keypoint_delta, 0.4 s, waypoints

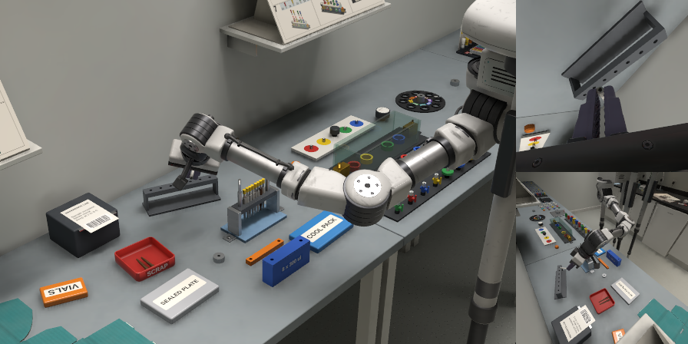R -157 922 1553, -15 79 60, -97 -22 5, 7. Base. Camera 1038, 0 51 86, 100 0 0

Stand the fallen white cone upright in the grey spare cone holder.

R536451603420530351441525375 B500500500
